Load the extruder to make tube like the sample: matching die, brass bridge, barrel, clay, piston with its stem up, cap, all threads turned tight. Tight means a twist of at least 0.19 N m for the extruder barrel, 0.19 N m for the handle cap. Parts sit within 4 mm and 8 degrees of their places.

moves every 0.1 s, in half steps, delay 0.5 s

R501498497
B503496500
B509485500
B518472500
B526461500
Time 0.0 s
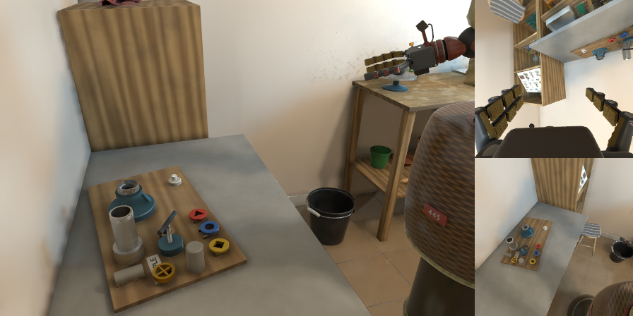C527 R592561514411535531466499406132e653435475

B530455500
B530454500
R502496499 B526460500
B519471500
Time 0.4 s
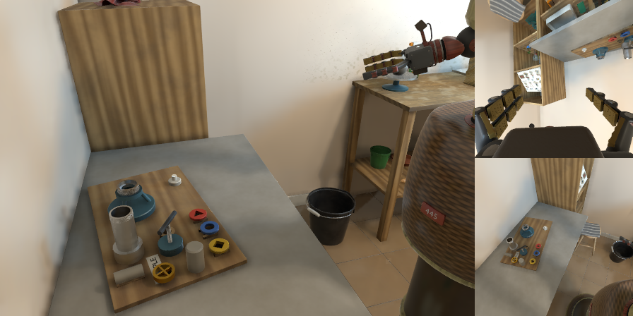C527 R591561515411534531466499406132e650435477

B509485500
hold
hold
hold
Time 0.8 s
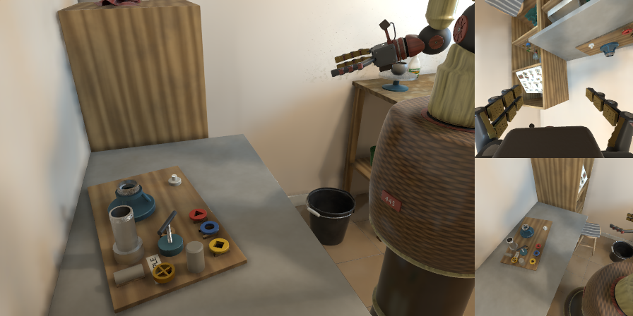C527 R571562530412535531466498406132e634435489

hold
hold
hold
hold
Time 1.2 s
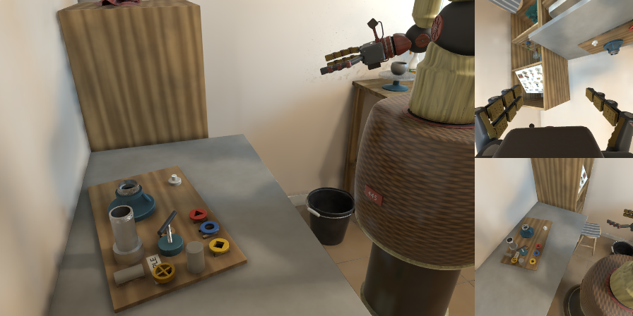C527 R567561533411535531466499406132e627435494

hold
hold
hold
R497498495500498496460
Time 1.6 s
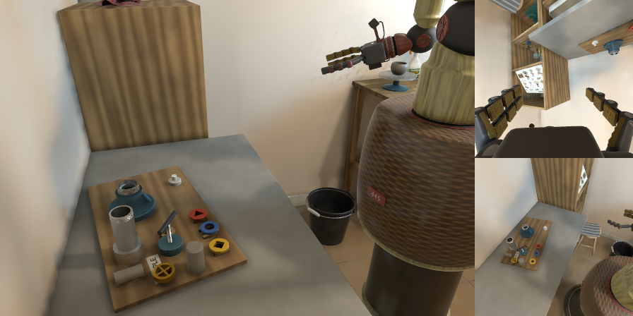C527 R567562534411535531466498406132e627435495

R491500489499496491460
R483502477499494484460
R475504468499490477500
R467504459498486471500
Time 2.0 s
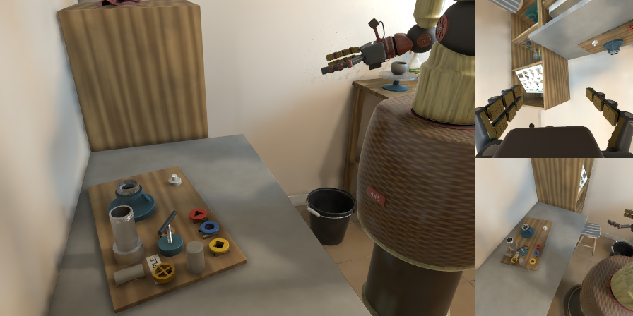C527 R567561533411535531466499406132e627435494

R465506456498482466500e463462426
R465508456496482464460e468466419
R465508456499482465460e473472420
R467508455499482465460e477474427
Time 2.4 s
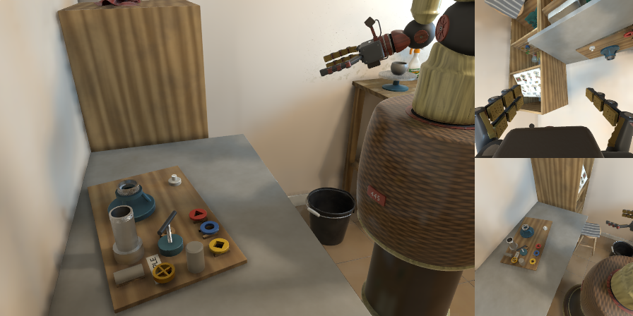C527 R564562531414542528469501405132e624432491

R468508454502482466460e484480434
R465506456505480466500e487482446
R462508451506480468500e487488456
R457510447507478470500e485490469
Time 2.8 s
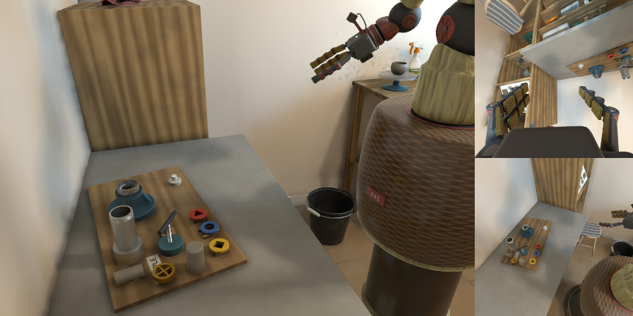C527 R557564522423561518481505402105e617425477

R454512442508476471500
R448514436506472475500
R444518429502470477500e451494512
R441520429499468479500
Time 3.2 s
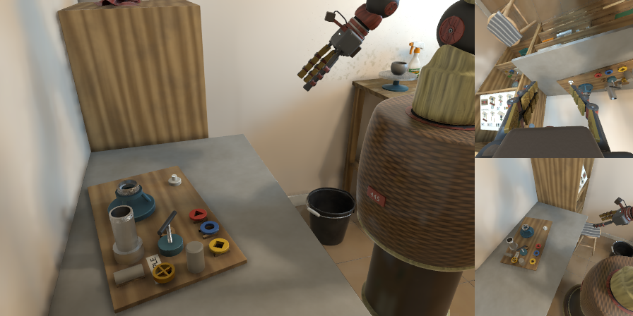C527 R549566513438578510496510401068e613421463

R441518429497466483500e432502517
R444520429497466483500
R446520430498466485500
R448520433501464487500
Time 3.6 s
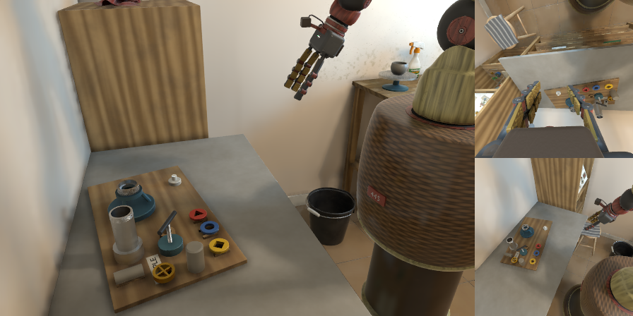C527 R538569500454589505515514402061e608418459

R448520436502464489500
R451520437506464491500
R452522438510464494500
R452524438512464497500
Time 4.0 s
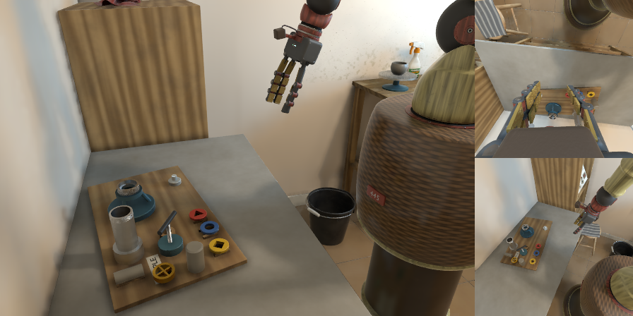C527 R524575484468595495542509410061e590418463

R449526438513464499500
R447528439513464499500
R447532439512464500500
R445536440511464502500
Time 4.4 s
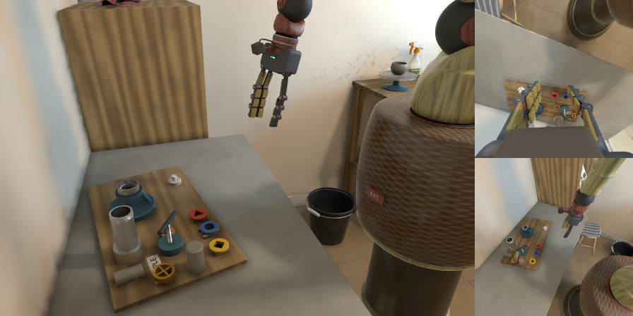C527 R514579472476597493562510422061e580420462

R447540439510464501500
R450542439509464499500
R449546442508462497500
R454552446507462496500
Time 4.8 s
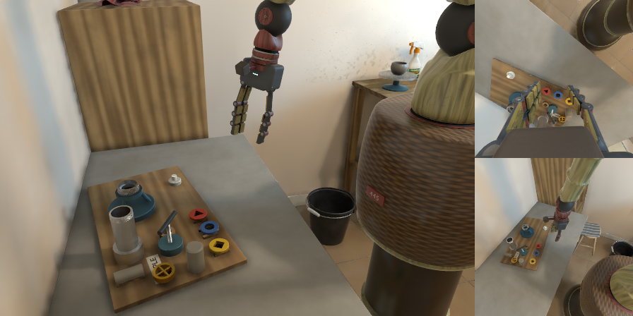C527 R501587457480598497582515444061e564426454

R459556450506462494500
R464560454504464491500
R468564461504464488500
R474568469503466486500
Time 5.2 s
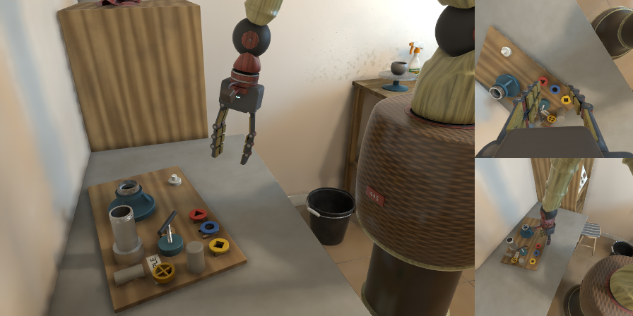C527 R491595446481598499592518465061e554433448

R480568475501468487500
R487560482500474488500
R495550489501480490500
R498532494501486494500
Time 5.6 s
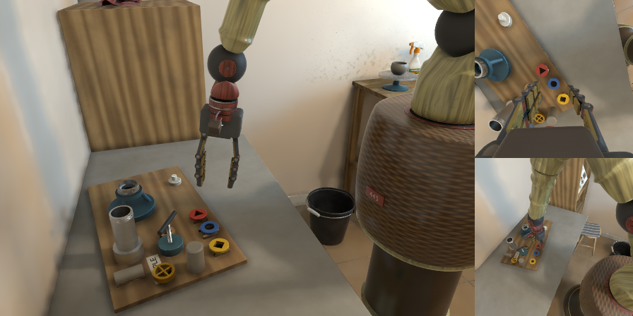C527 R482607436487599499599513492061e541444441

R501518497501492497500
R502504499
hold
hold
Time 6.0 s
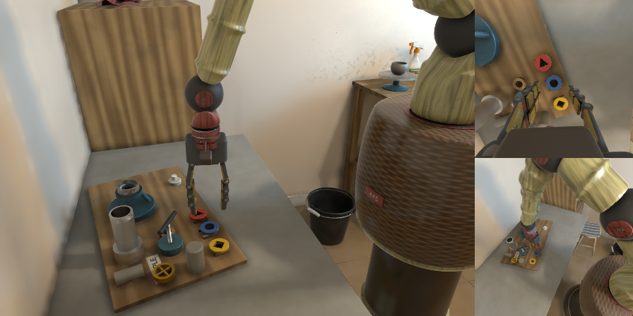C527 R477621431498600499599502513061e530458437

hold
hold
R503496501
R504494500
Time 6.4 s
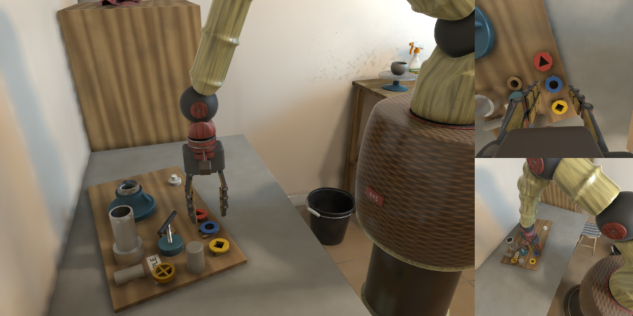C527 R477625430500600500598500518061e526463437

hold
hold
hold
hold
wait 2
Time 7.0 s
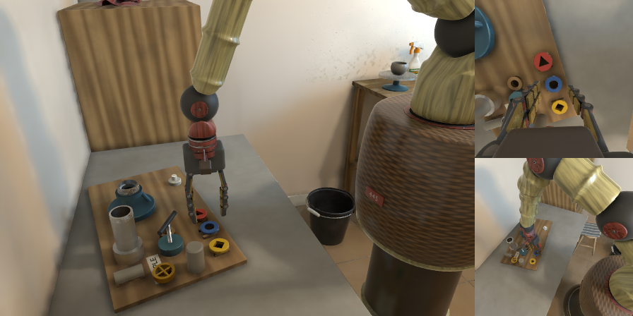C527 R477625430500600500598500518061e526463437

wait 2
R502514499
R500532500
R502540499
R500532500
R502520499
R503512501
R503504501
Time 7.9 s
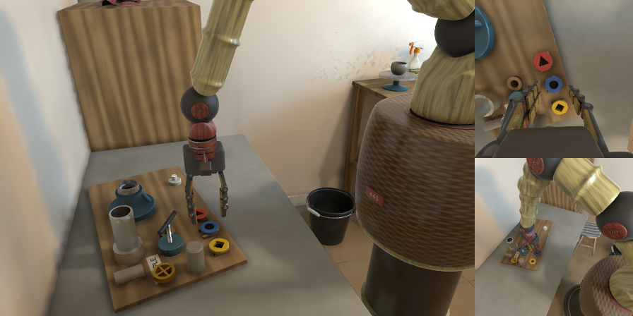C527 R477627430500600500598500518061e526464436

hold
hold
R502496499498500501483
hold
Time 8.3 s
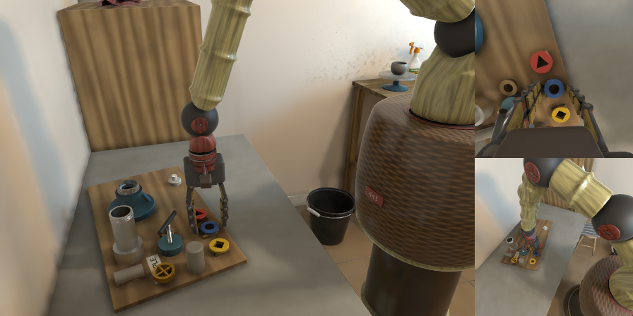C527 R477634430500600500598500518061e523470436

hold
hold
hold
hold
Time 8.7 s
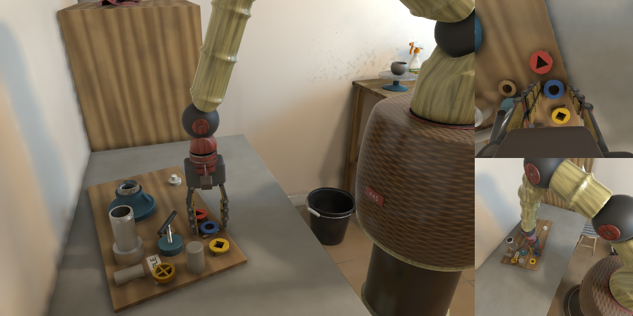C527 R477635430500600500598500518061e522470436

hold
hold
hold
hold
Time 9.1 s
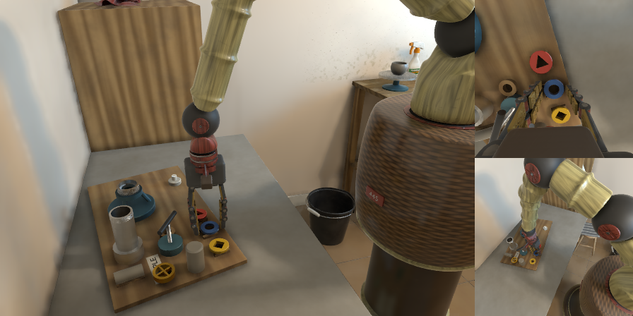C527 R477634430500600499598501518050e522470436

R502490499500498500500
R500478500500494500500
R497458502501488502500
R492442505501484502500
R483428511500476500500
R470422516499470498500
R456426523502466499500
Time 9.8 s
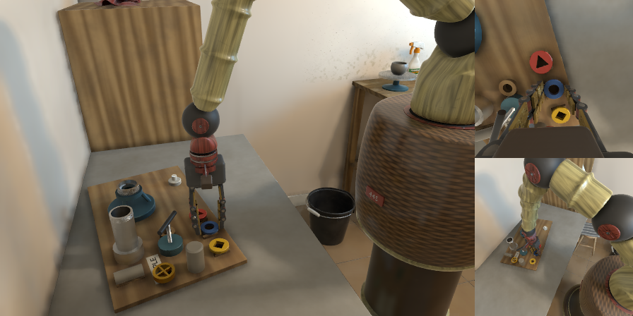C527 R477634430500600499598500518046e522470436

R446436527502464499500
R435446529500462500500
R430454532500462500500
R425462535500464500500
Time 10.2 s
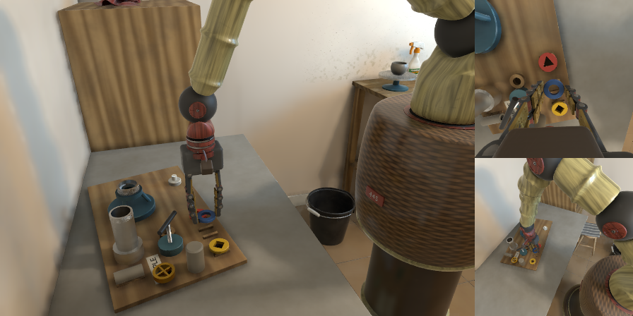C527 R475624431499600500596501530046e527463437

R423470535500464500500
R421478536500464500500
R420484539501462502500
R420490539501462502500
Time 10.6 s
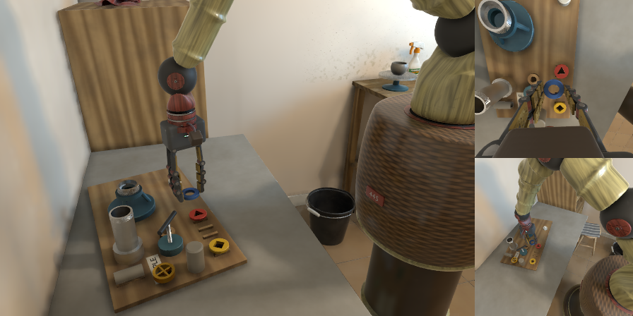C527 R464611436499600500585501553046e529458441

R422496537501464502500
R424508534498466501500
R429514530499466503500
R445522525501470502500
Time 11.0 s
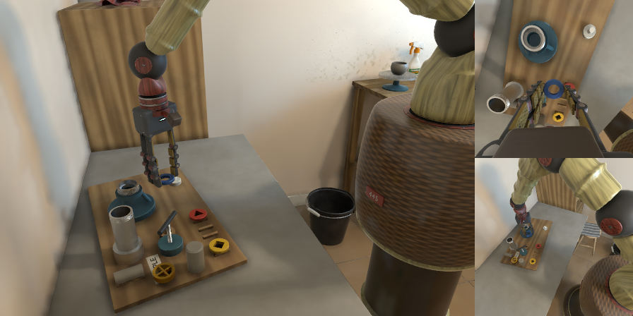C527 R448605443500600500568500573046e525463446

R460526518501476502500
R476526510501484502500
R489522505499492503500
R498514501499496503500
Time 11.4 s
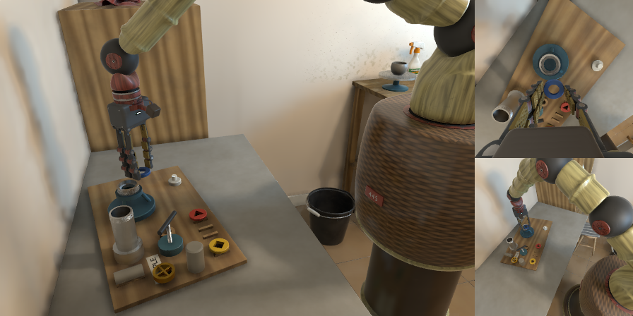C527 R429605452500600499544501590046e517480451

R503508501
R502500499501500502500
hold
hold
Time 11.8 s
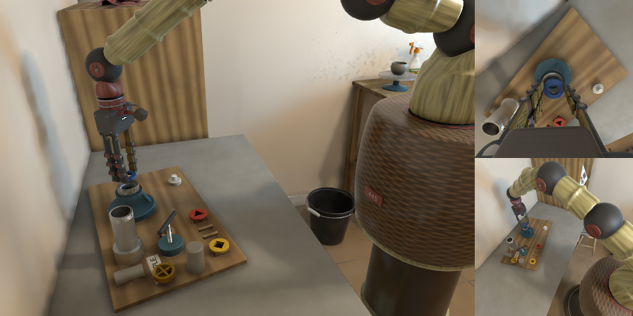C527 R421610455501600500530500595046e513489452

R504496500
hold
R504500495
R506502491
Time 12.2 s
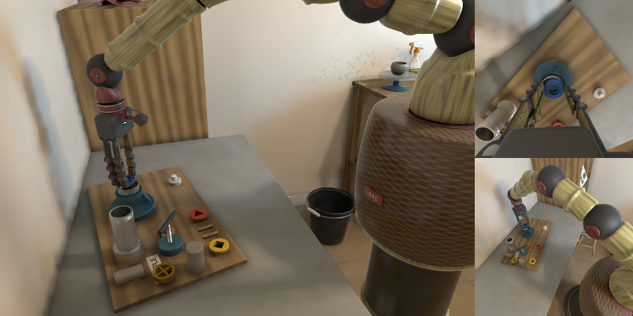C527 R420613456500600499528501596046e513491452

R506506491
R504506495
hold
hold
hold
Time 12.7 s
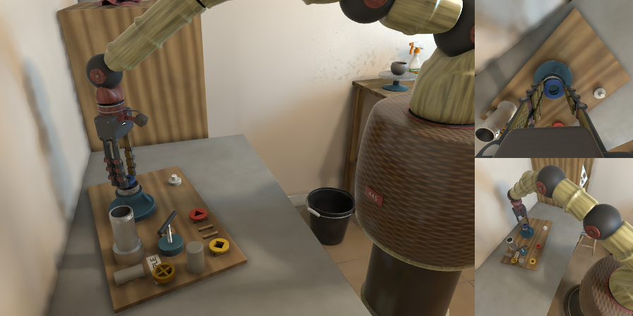C527 R420613455499600500529501596046e513491452

hold
hold
R506496498
hold
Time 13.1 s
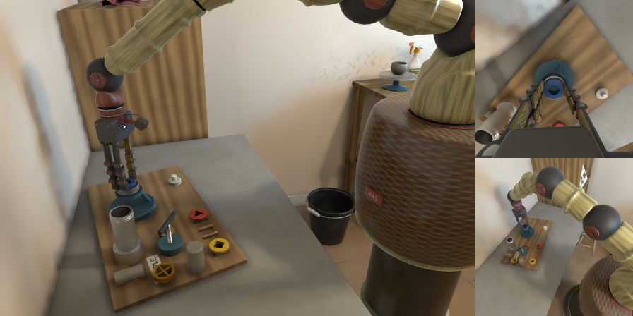C527 R420615455499600500529500596046e512492452

hold
hold
R503494498500500500508
hold
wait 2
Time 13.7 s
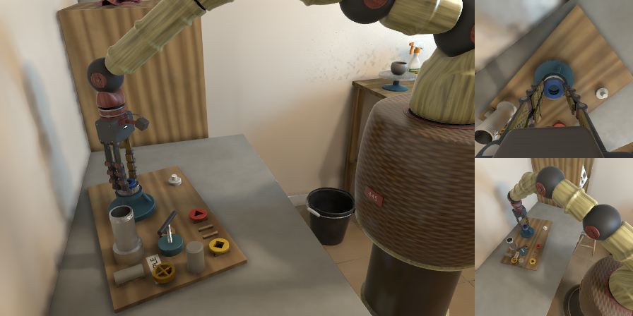C527 R420615455499600500529500596046e512492452

hold
hold
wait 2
R504486500501498502507
R504474500501496502500
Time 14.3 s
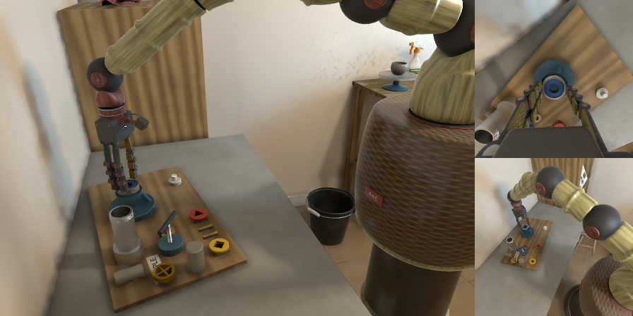C527 R420615454500600500529500596055e512492452

R503448498501492502500
R503428498499488503500
R504406495499484506500
R507396496498482508500
R510390489500480512500
R512390481501480516500
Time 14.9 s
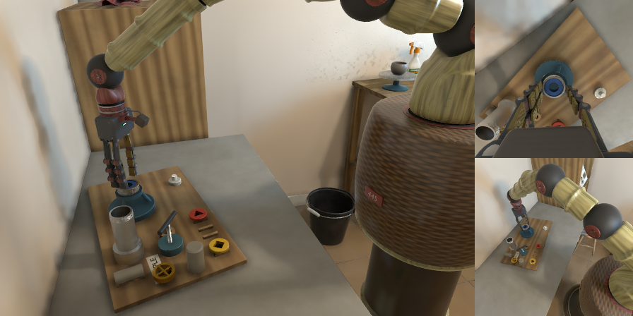C527 R420612454499600500527500596055e513490452

R517392470500480519500
R521396463500480519500
R527402452501480521500
R532410442501480521500
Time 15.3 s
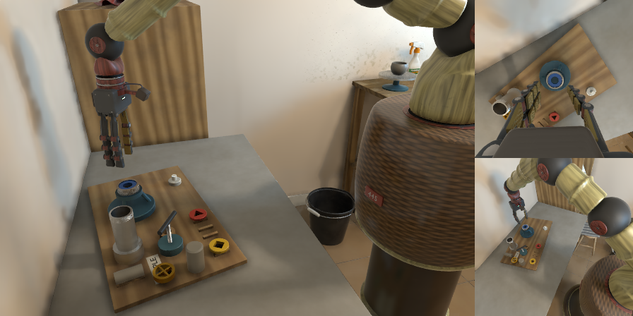C527 R421594454494600499515502599062e518477451

R538420433503480519500
R543430426503480519500
R545444417505480518500
R549458412504480514500
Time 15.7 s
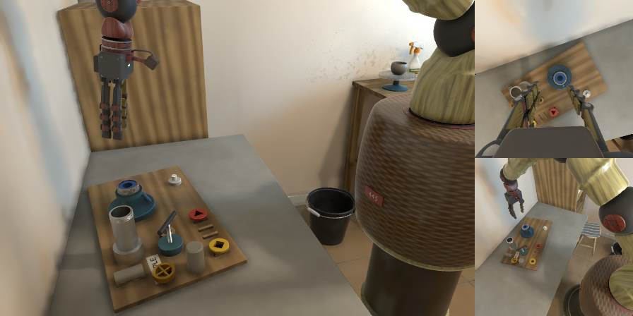C527 R424572448480598498500502600062e530456449

R551478409505480508500
R553496408507480500500
R550518411507482493500
R548534415507482489500
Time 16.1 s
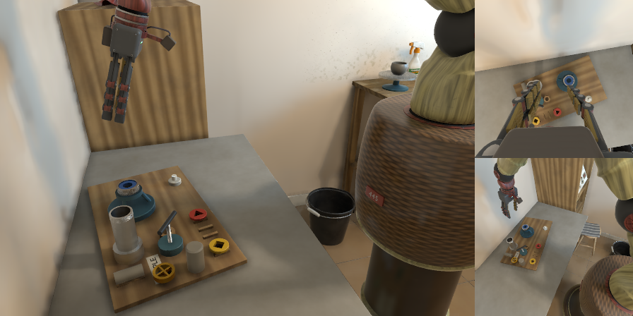C527 R433556432465593496484498599062e548437441

R545556425508480483500
R541568434507480481500
R535582447506480480500
R532590456505480478500
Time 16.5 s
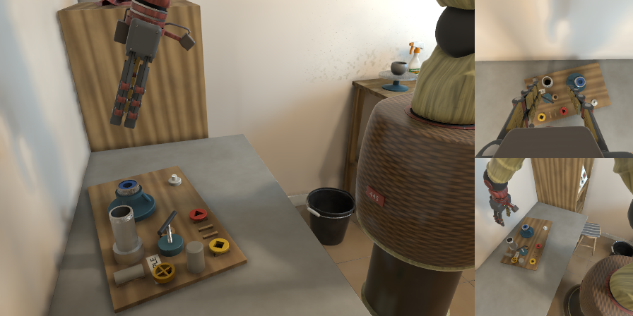C527 R442554415462593496473494596062e554432435

R524596466505480478500
R519600474504480481500
R514604484503482482500
R511604491503482482500
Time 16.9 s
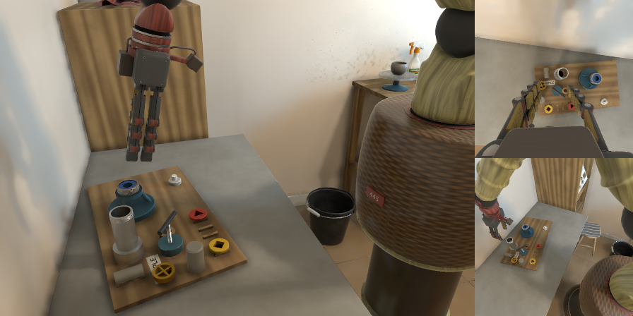C527 R451567400474596497459492591062e551436427

R507604496500486486500
R506604498501490490500
R504598502500494496500
R504588502
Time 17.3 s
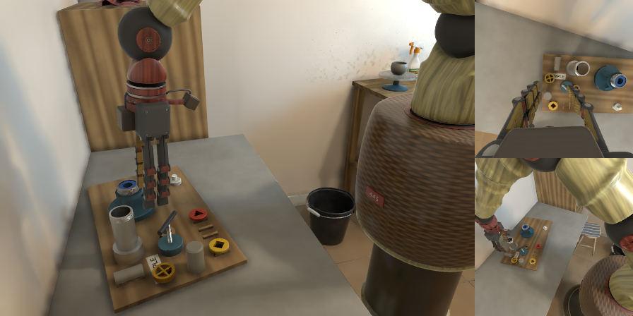C527 R455590392491600499444496583062e538452419

R503572501
R503554501500500500500
R501534502
R501518502
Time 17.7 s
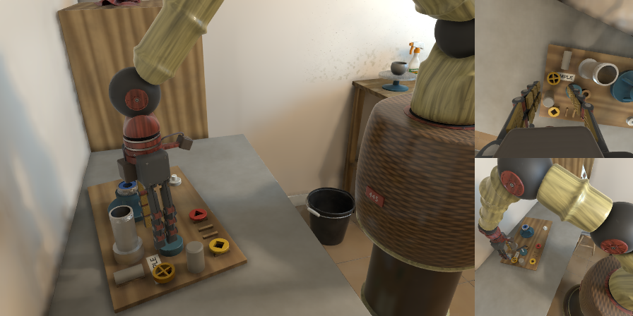C527 R456612391500600500438500578062e527468416

R501504502499500503500
hold
hold
hold
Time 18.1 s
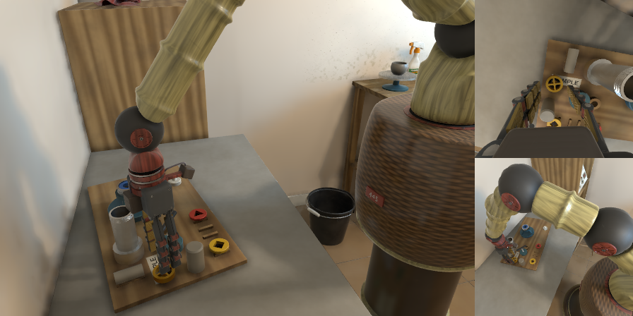C527 R456625391500600500437500578062e523478414

hold
hold
R499496503
R499496506
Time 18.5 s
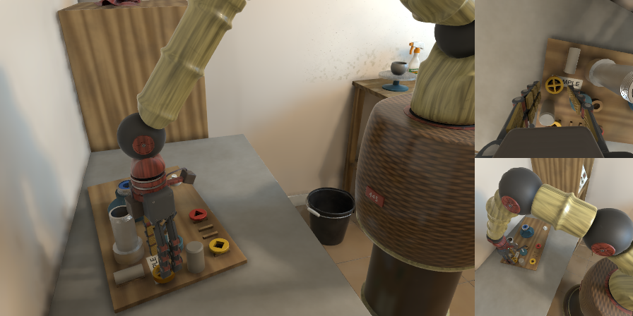C527 R456626391499600500437500578062e523478414

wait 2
R501498502
hold
R501506502
R503522501
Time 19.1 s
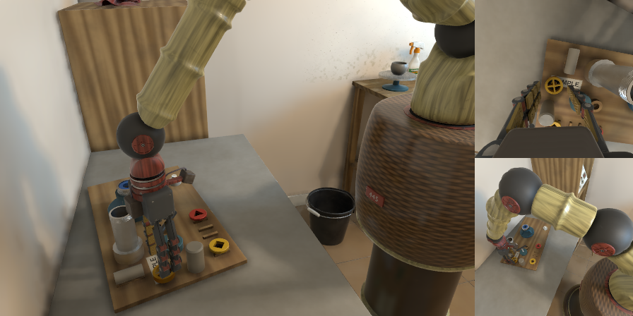C527 R456626391499600500437500578062e523478415

R506532501
R504530502
R501516502
hold
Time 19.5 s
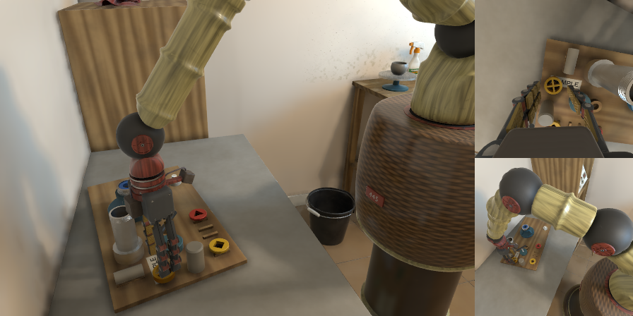C527 R455626391499600500437500578062e523479415

hold
hold
R501496502500500500482
hold
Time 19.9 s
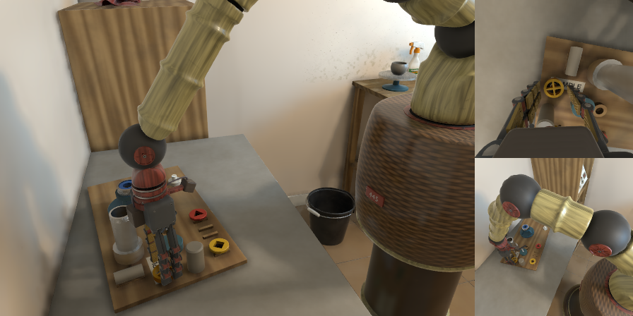C527 R456632391499600500437500578062e521483414

hold
hold
hold
hold
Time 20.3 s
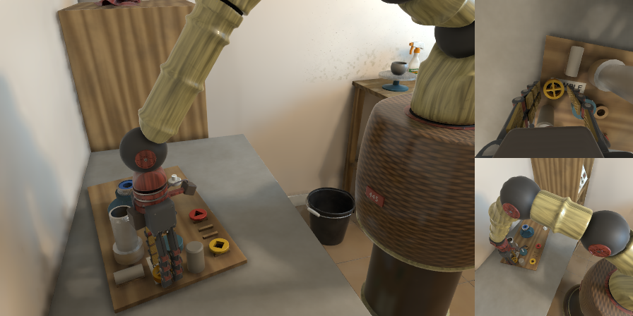C527 R456633391499600500437500578062e521483414

hold
hold
hold
hold
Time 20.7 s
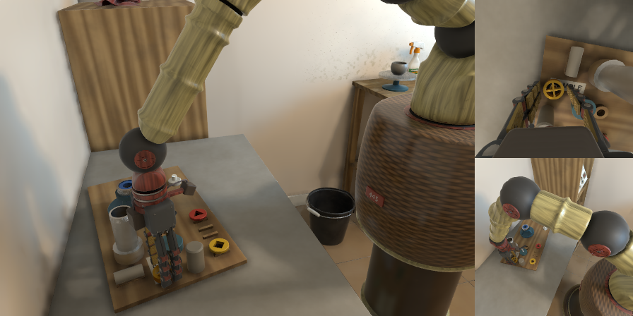C527 R456633391499600500437500578058e521483414

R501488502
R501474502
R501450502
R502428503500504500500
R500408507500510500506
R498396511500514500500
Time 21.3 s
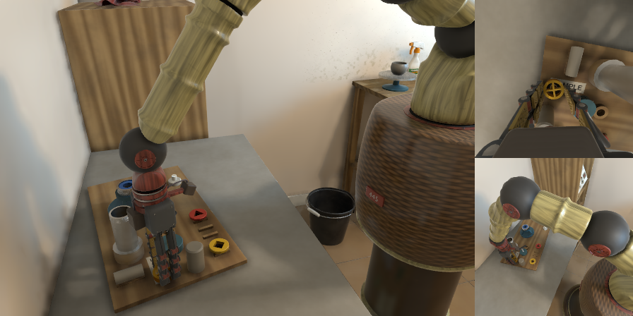C527 R456633391499600500437500578047e521483414

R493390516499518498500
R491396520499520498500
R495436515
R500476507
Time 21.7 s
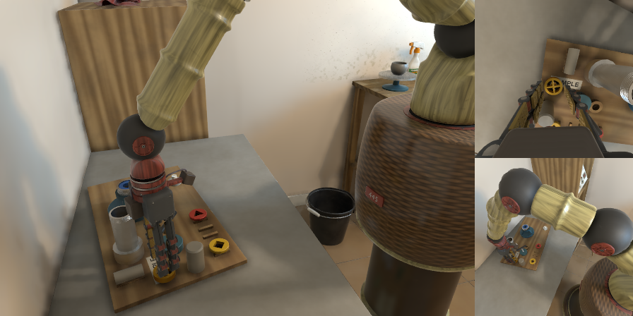C527 R456625391499600500438499578047e524477415

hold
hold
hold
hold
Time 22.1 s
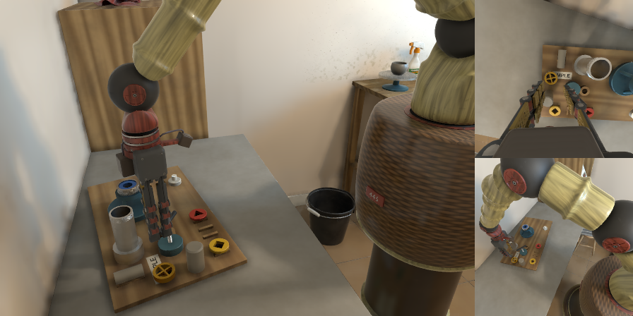C527 R454604394499600499448500585043e530463419

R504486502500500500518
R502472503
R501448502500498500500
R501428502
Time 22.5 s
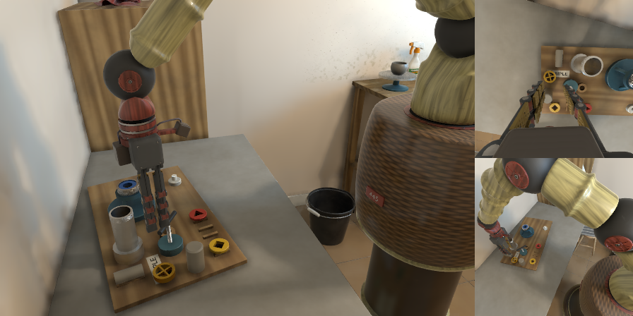C527 R454601395499600499449500586043e530462419

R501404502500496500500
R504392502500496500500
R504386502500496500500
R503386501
